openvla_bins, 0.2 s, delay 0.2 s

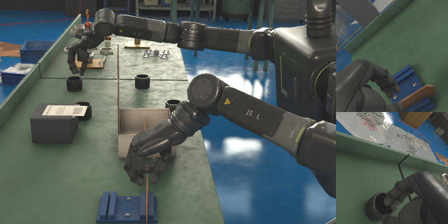R -322 -148 1624, -8 91 40, -82 -29 49, 13, tips 15 33 125, 24 61 125, 7 61 125, -10 40 66, -21 39 59. L -42 135 925, -9 93 36, 99 7 7, 13, tips 15 -33 124, 24 -61 125, 7 -61 125, -10 -40 66, -21 -39 60. Base. Camera 548, 3 -93 -37

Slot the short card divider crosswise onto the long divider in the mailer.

128 128 128 128 128 128 33 128 128 128 128 128 128 128 128 128 128 128 128 128 128 128 128 134 131 128 128 128 34 128 128 128 128 128 128 128 128 128 128 128 128 128 128 128 128 128 128
